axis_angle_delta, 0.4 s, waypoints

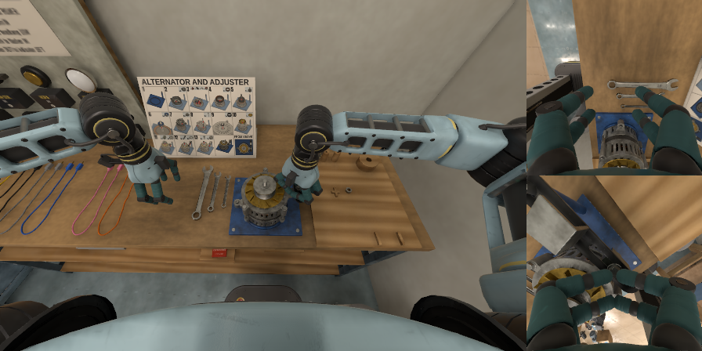R 386 -87 133, -2 2 -100, -68 -74 0, 3, tips 19 -9 108, 19 10 108, -19 6 107, -19 -6 108. L 379 259 163, 1 0 -100, 100 0 1, 55, tips 19 35 132, 19 -36 131, -19 -35 131, -19 35 131. Base. Head 0 54. Camera 126 1 578, 58 0 -81, 0 -100 0

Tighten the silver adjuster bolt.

right position: 0.4 0.3 -0.1; rotation: 0.00 0.03 -1.00 16.8; gripper: 0.0; thumb: 0.0 0.6 -0.4; index: 0.0 -0.8 -0.5; middle: 0.0 -0.7 -0.4; ring: 0.0 0.7 -0.4
left position: 0.0 0.0 0.0; rotation: -0.76 0.64 0.13 0.2; gripper: 5.5; thumb: 0.0 0.1 0.0; index: 0.0 0.0 0.0; middle: 0.0 0.0 0.0; ring: 0.0 0.0 0.0
base: 0.0 -0.1 0.0
head: -0.1 0.0
